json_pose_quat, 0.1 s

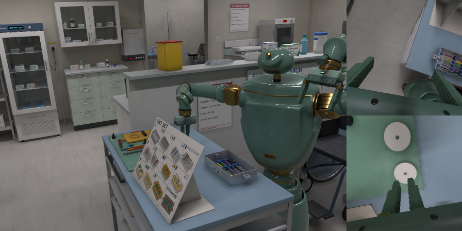R 354 -396 96, 4 -1 -100, -88 47 -4, 15. L 477 262 389, 41 -18 -89, -38 -93 1, 110. Base. Camera 1574 504 679, -75 -60 -29, -61 79 -5
{"right": {"position": [0.354, -0.396, 0.096], "rotation": [0.014, -0.513, 0.858, -0.014], "gripper": 0.015}, "left": {"position": [0.477, 0.262, 0.389], "rotation": [0.048, 0.955, -0.187, 0.224], "gripper": 0.110}, "base": [0.000, 0.000, 0.000]}

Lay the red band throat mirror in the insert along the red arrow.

{"right": {"position": [0.338, -0.463, 0.095], "rotation": [0.017, -0.474, 0.880, -0.028]}, "left": {"rotation": [0.047, 0.955, -0.187, 0.224]}}
